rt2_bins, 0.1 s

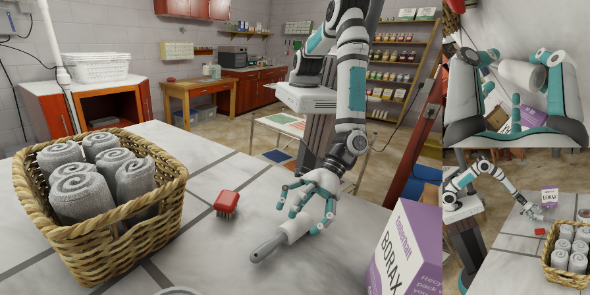R 291 638 46, 61 41 -68, -70 67 -22, 90, tips 0 -57 147, 46 -15 146, 30 42 147, -30 41 147, -51 -16 147. Camera 537 1072 467, -7 -90 -43, -100 7 2

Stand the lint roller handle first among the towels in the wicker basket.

0 128 128 128 128 128 128 122 128 129 128 131 128 128 130 130 128 129 127 128 129 128 128
